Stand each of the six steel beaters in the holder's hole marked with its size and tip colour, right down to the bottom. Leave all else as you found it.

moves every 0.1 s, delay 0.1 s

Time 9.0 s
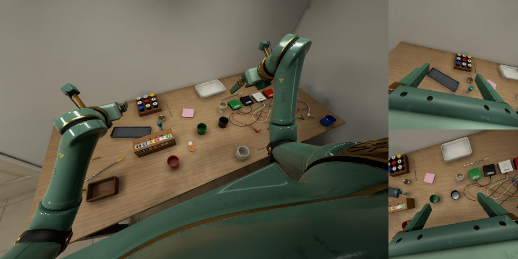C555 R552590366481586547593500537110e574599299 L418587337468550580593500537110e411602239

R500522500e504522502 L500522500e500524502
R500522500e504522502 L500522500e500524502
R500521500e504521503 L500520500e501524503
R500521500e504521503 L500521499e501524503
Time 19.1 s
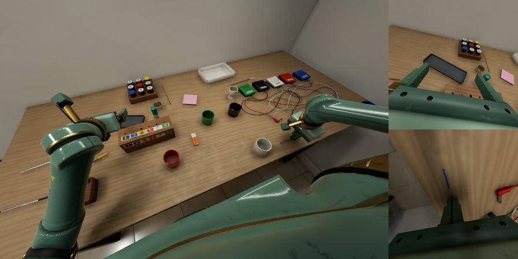C555 R612627328524597509464500593001e633542266 L423584325469550581594501535110e415605232

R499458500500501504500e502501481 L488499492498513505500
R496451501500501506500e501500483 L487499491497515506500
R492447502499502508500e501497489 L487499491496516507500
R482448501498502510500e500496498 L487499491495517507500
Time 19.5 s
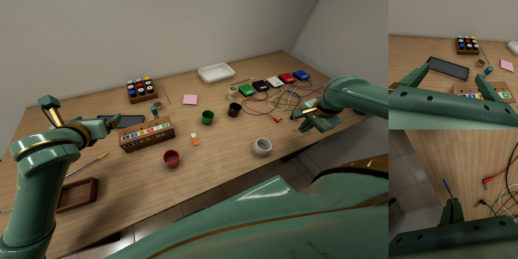C555 R611609328518598509465498594003e634542260 L418584322481551584598509517110e403601225

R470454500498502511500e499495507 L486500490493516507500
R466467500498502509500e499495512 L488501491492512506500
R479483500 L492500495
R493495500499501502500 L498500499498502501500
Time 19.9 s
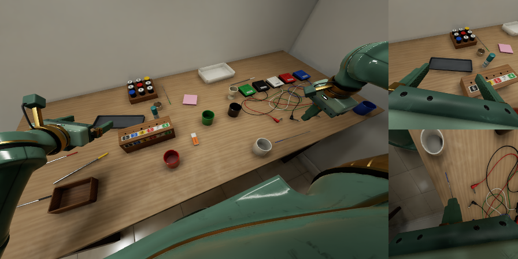C555 R600592328505600506469496595000e634540262 L413584318492557582598519496110e389591218

hold
hold
R500501500500500500512
R503510499500500498500
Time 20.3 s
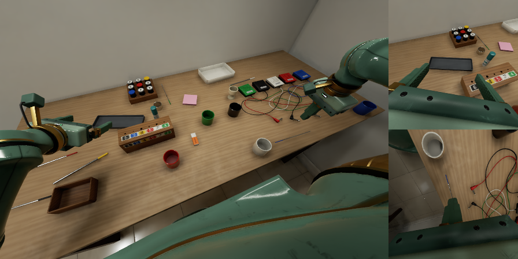C555 R600592328504600506469496595000e634540262 L413584318493558581598519495110e389590218

R506521499500500496520
R510532499501500493500
R512540499501500491500
R513544499501500490500e500504507
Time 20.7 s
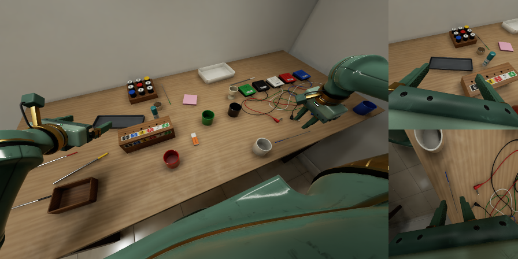C555 R603602328511599506469497595032e634540262 L413584318493558581598519495110e389591218

R512543499501500491500
R510537499502500492500
R507530499501500494500
R503522499
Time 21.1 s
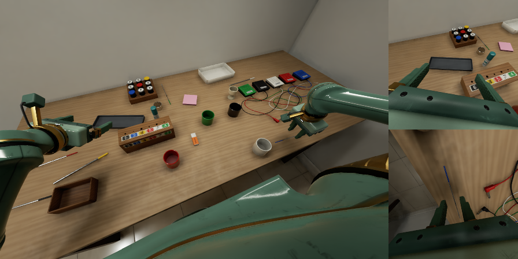C555 R607620328523597507469500595032e633541267 L413584318492558581598519495110e389591218

R501516500
R500512500
R500509500
R500507499
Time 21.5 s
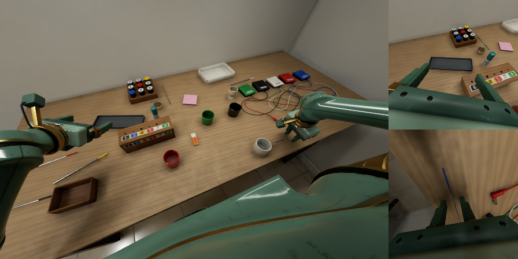C555 R608626328525597508469500595032e632541271 L413584318492558581598519495110e389591218

R500505499
hold
hold
hold
R500502500500500500468
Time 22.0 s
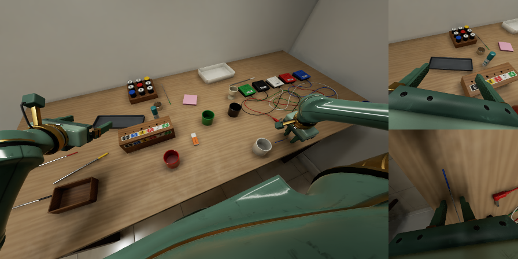C555 R608628328525597508469500595032e632540272 L413584318493558581598519495110e389591218

hold
hold
hold
R501496500
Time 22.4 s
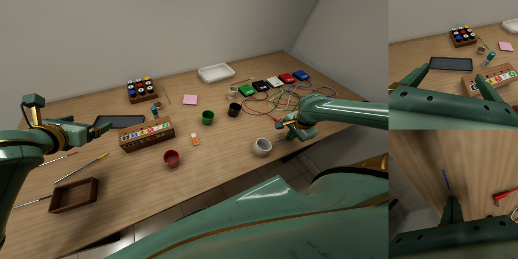C555 R608628328525597508469500595001e632540272 L413584318493558581598519495110e389591219

R501485500500500501500e502503489
R500470501500500503500e503503481
R499456501500501504500e503502478
R495448501500501506500
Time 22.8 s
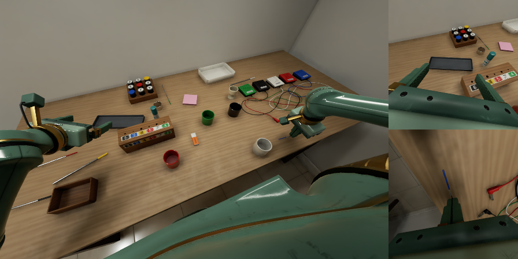C555 R608619328522597508469500595001e633541267 L413584318492558581598519495110e389591218

R491445501499502509500
R480448501499502511500
R467454500498502511500e499497508
R454463500498502512500e497497518
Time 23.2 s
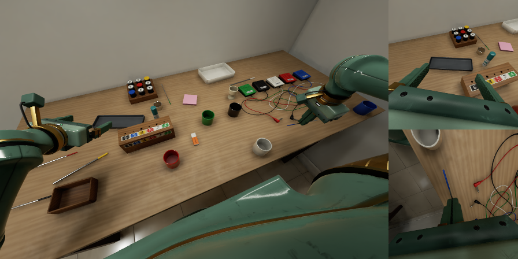C555 R602597328510599507472496596001e634540262 L413584318492558581598519495110e389591218

R446474500498503513500e496496523
R441481499498503513500e495497527
R438483499499503514500
R438483499499503515500
